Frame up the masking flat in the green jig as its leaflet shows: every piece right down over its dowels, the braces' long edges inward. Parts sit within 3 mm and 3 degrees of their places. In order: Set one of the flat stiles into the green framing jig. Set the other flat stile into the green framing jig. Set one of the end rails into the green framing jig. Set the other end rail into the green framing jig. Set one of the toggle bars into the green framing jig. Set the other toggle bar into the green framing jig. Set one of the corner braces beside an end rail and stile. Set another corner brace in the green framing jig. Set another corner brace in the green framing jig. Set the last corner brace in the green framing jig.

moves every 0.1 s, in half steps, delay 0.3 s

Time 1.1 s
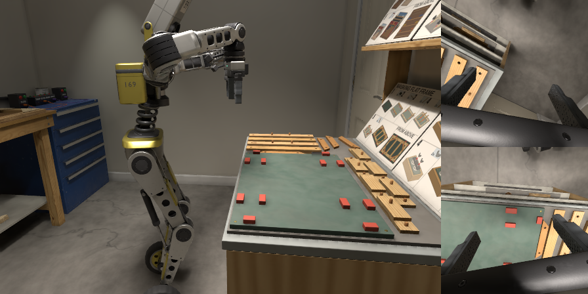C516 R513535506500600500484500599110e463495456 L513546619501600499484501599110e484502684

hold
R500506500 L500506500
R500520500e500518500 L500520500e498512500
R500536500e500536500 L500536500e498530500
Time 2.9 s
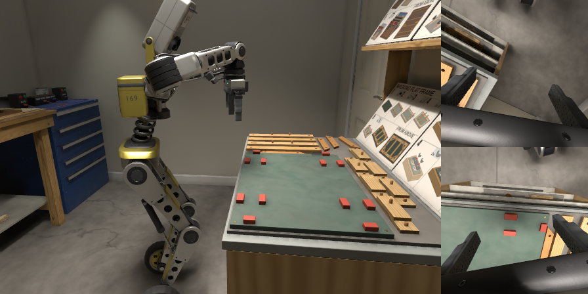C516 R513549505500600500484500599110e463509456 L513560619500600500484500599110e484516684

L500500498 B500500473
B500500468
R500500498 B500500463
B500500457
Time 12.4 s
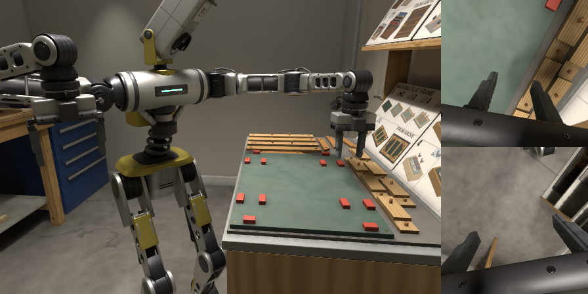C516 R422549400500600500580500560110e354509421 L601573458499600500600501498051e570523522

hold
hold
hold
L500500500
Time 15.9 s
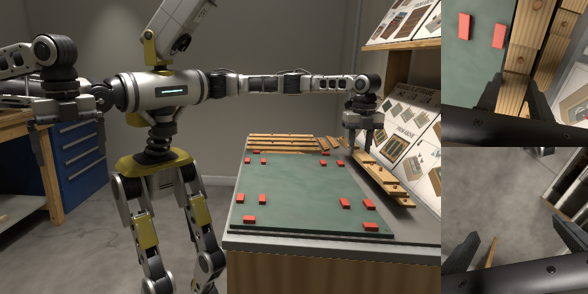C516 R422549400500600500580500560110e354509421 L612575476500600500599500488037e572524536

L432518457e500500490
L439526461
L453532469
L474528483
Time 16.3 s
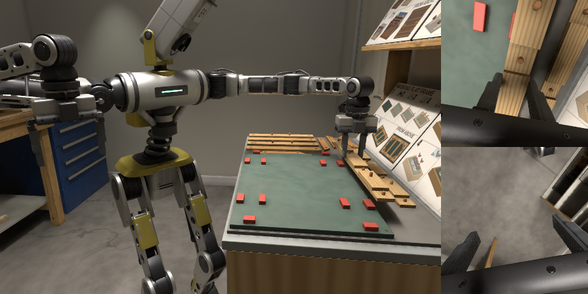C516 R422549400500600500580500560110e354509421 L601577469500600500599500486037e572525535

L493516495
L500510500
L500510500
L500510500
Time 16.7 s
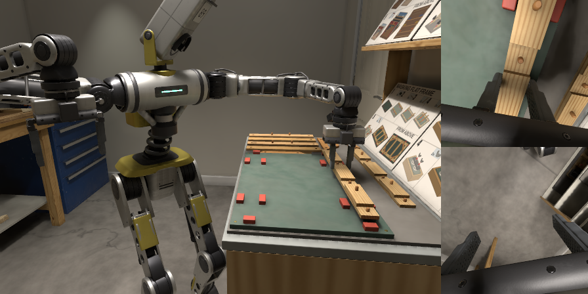C516 R422549400500600500580500560110e354509421 L592583464500600500599500486037e572527533

L500510500
L500510500
L500510500
hold
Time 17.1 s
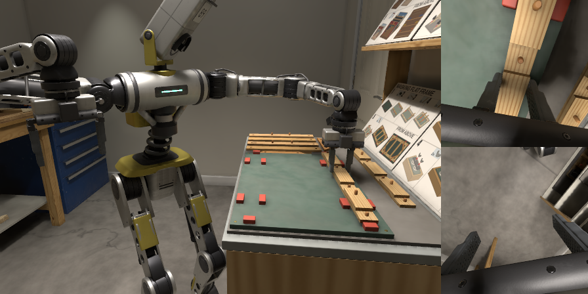C516 R422549400500600500580500560110e354509421 L592586464500600499599500486037e571528533

hold
hold
L500504500500500500510
hold
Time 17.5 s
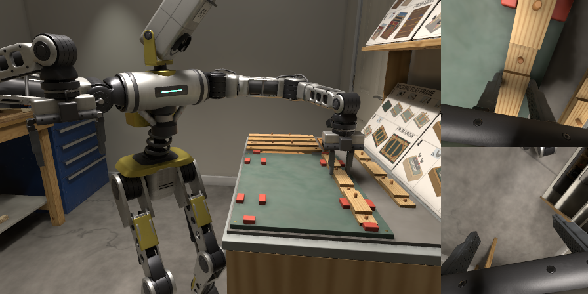C516 R422549400500600500580500560110e354509421 L592587464500600500599500486037e571528533

hold
hold
L505480503498500500500
L511448506
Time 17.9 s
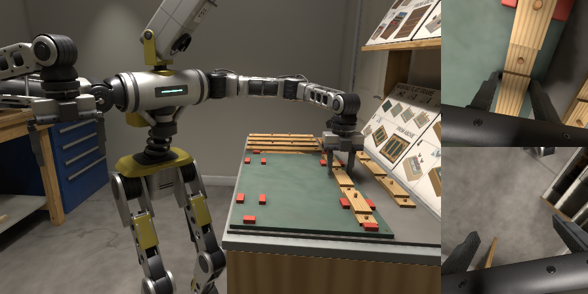C516 R422549400500600500580500560110e354509421 L592588464500600500599500486047e571528533

L538438517496500501500
L578454533492500502500
L605474544488500502503
L614490550486500501500
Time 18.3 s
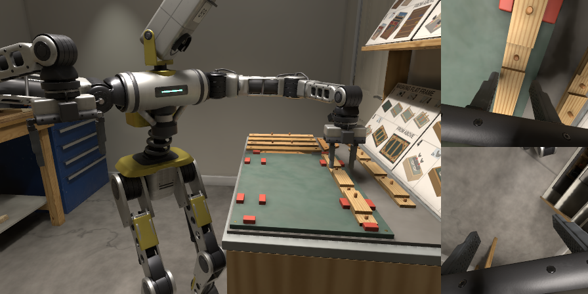C516 R422549400500600500580500560110e354509421 L596579465500600498599500486047e572525534

L607498545488500500500e500492490
L592500538492500500500
L562498526494500499500
L529502510
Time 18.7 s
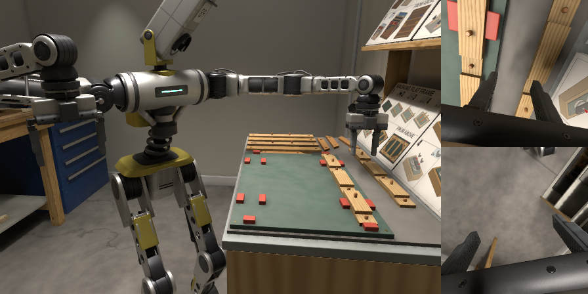C516 R422549400500600500580500560110e354509421 L619576476498599489599501486050e572524535

hold
L500500498
hold
hold
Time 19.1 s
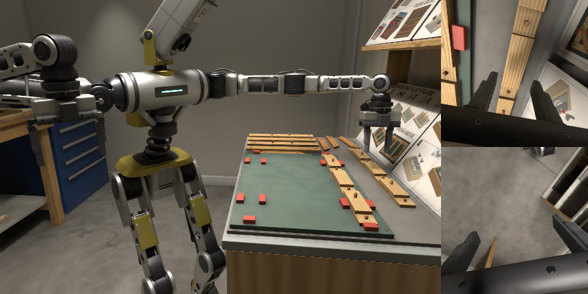C516 R422549400500600500580500560110e354509421 L628575479498599486599500486050e571524530

L502524500
L502548500
L500560500
L500556500
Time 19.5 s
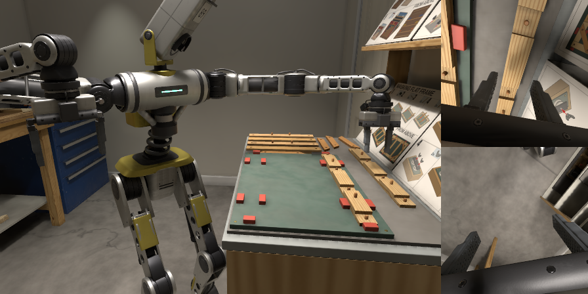C516 R422549400500600500580500560110e354509421 L628579479498599486599500486050e571525531

L500544500
L500530500
L500516500
L500508500
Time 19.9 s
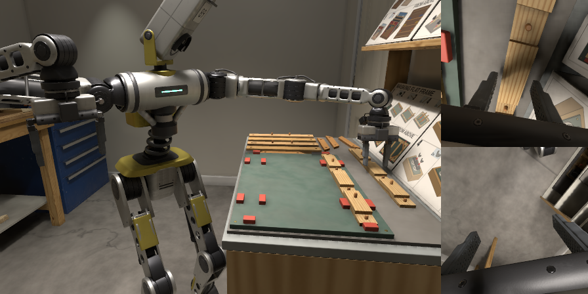C516 R422549400500600500580500560110e354509421 L628589479498599486599500486050e571530530

hold
hold
L500500498500500500460
L500500500500500500460
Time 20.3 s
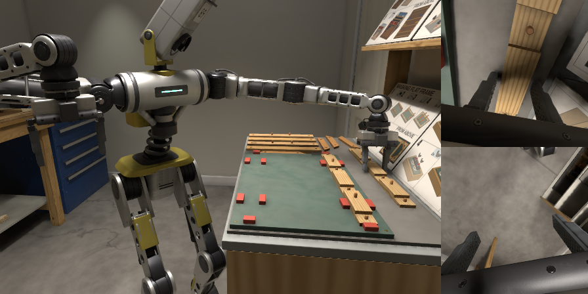C516 R422549400500600500580500560110e354509421 L628591479498599486599500486050e571531529

L500500500500500500460
L500500500500500500490
L500500500500500500490
L500500500500500500490
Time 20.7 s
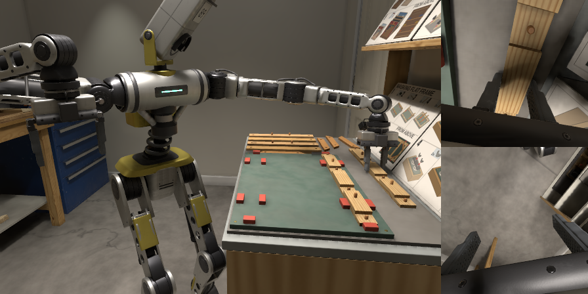C516 R422549400500600500580500560110e354509421 L628592479498599486599500486038e571531529

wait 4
L498466500500496500500
L489432498
L459424488
L424436479500498500500e504472558
L400454471
L387472468
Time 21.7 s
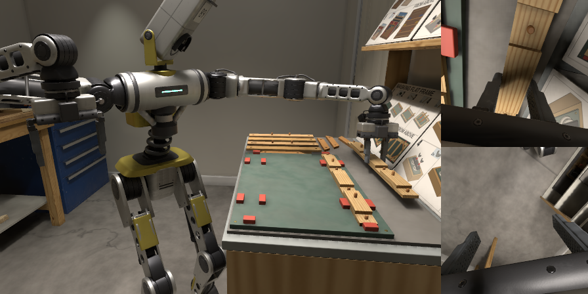C516 R422549400500600500580500560110e354509421 L624580478499599486599500488038e572527534

L381484465
L378488464
L378488464
L378486464e502492489
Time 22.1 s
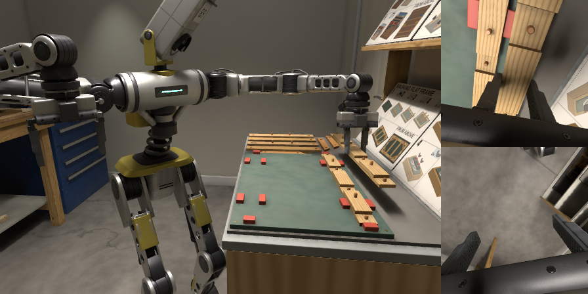C516 R422549400500600500580500560110e354509421 L601573471500599486599499489038e571524544

L378488464e502490479
L378488464
L378488464
L380486463
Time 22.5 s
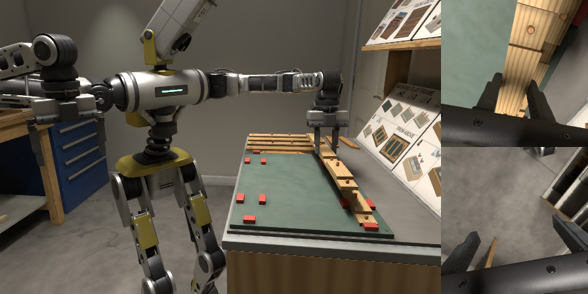C516 R422549400500600500580500560110e354509421 L574570463500599486599499489038e571523543

L394488469
L413490475
L448494484e495490466
L480498494
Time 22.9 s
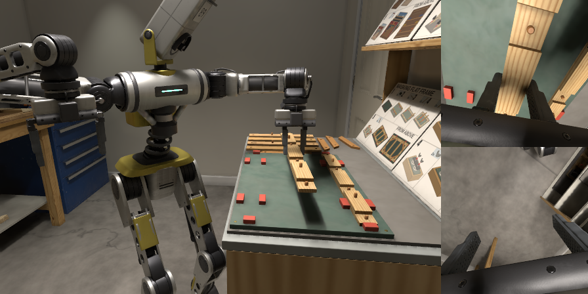C516 R422549400500600500580500560110e354509421 L549568456499599486599499489038e571523531

hold
hold
L478516515500504500500
L457534527500506500500
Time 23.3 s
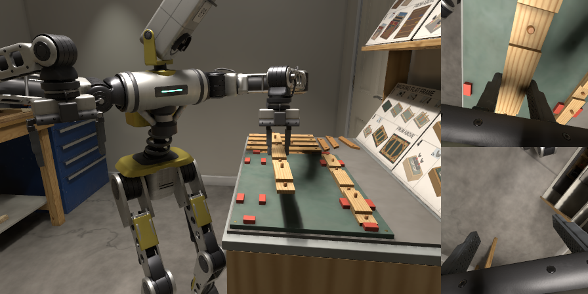C516 R422549400500600500580500560110e354509421 L542567454499599486599500489038e571522527

L444546536500504500500
L442550536
L451554532
L464552524
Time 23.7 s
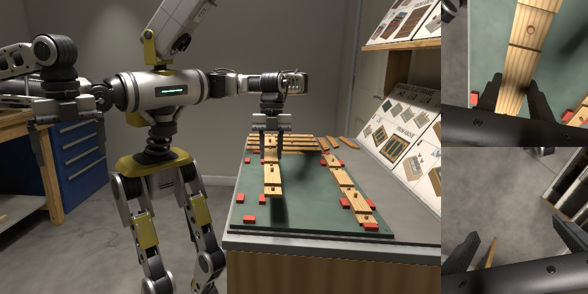C516 R422549400500600500580500560110e354509421 L533575459499599486599499486038e571524528

L480536512
L493520504
L500512500
L500510500
